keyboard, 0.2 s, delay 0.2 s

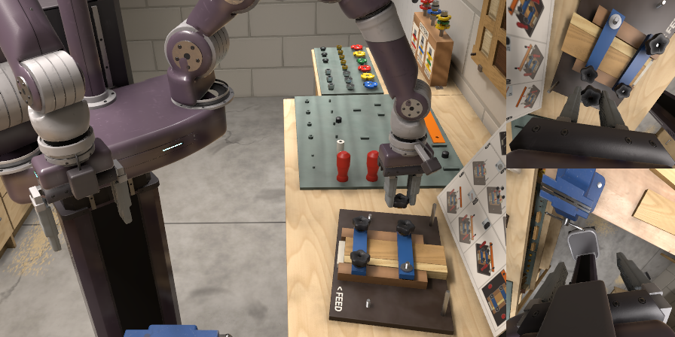R -257 468 591, 0 100 0, -84 0 -55, 94. L 275 650 875, 1 100 0, -100 1 -8, 35. Base. Camera 1630, -2 54 84, 100 4 0

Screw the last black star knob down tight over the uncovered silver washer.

L> a3 f5 s45 q13 x10
